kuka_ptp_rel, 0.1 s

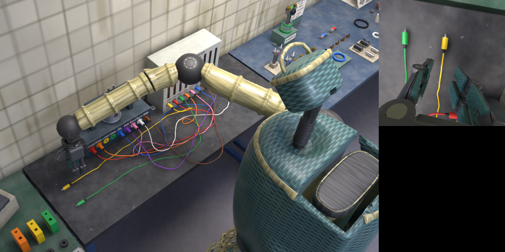R joints 100 -17 69 63 -69 -72 -5, 700 411 907, -1 2 -100, 99 -17 -2, 42. Torso joints 642. Base. Camera -266 881 2312, 44 -51 -74, -70 -71 7

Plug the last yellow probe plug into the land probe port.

PTP_REL {A1 -1.07, A2 -1.10, A3 -0.02, A4 -1.82, A5 -0.42, A6 -0.30, A7 -2.69}
